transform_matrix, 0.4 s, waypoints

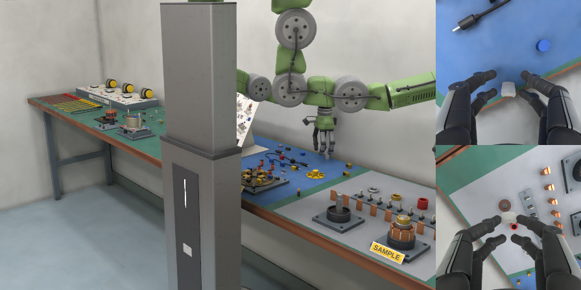R 398 -539 172, 0 0 -100, -92 40 0, 23, tips 19 -18 146, 18 21 147, -18 11 144, -18 -12 144. L 542 37 42, 1 0 -100, 53 85 1, 39, tips 19 28 147, 18 -28 146, -18 -28 146, -18 28 146. Base. Camera -918 -1089 641, 60 74 -30, 78 -63 -2
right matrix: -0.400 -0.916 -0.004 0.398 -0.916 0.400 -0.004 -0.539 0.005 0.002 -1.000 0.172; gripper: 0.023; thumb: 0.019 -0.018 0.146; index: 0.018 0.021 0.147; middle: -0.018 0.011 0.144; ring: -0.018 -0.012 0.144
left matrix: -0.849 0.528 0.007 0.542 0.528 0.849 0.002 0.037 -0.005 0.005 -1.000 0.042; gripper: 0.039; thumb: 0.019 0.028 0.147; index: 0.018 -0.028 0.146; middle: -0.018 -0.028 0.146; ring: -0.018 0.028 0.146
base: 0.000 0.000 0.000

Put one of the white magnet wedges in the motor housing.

right matrix: -0.398 -0.917 -0.012 0.399 -0.917 0.398 -0.006 -0.539 0.010 0.008 -1.000 0.172; gripper: 0.009; thumb: 0.019 -0.011 0.144; index: 0.018 0.011 0.144
left matrix: -0.841 0.540 0.007 0.543 0.540 0.841 0.003 0.037 -0.004 0.006 -1.000 0.042; gripper: 0.017; thumb: 0.019 0.017 0.147; index: 0.018 -0.016 0.146; middle: -0.018 -0.015 0.146; ring: -0.018 0.017 0.147
base: -0.001 0.000 -0.001
